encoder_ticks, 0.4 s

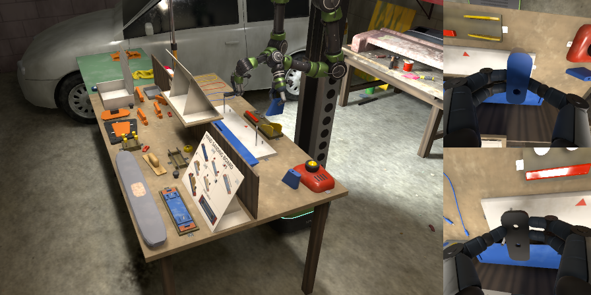R joints -27 -10 102 -46 -110 -72, 371 -177 145, 3 -14 -99, 0 99 -14, 31, tips 0 -24 128, 12 24 130, -12 24 130. L joints -15 -21 129 -43 -110 -89, 327 232 244, 7 0 -100, 0 100 0, 22, tips 0 19 129, 12 -20 130, -12 -20 131. Torso joints 838. Base. Camera 1313 1790 1154, -33 -77 -54, -92 40 -1
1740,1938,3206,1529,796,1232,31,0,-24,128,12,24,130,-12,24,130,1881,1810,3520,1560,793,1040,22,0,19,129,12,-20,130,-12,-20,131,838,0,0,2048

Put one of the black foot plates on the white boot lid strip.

1807,1946,3196,1517,848,1186,16,0,-11,121,12,16,128,-12,15,127,1881,1810,3520,1560,792,1039,7,0,11,125,12,-12,127,-12,-13,128,838,0,0,2048
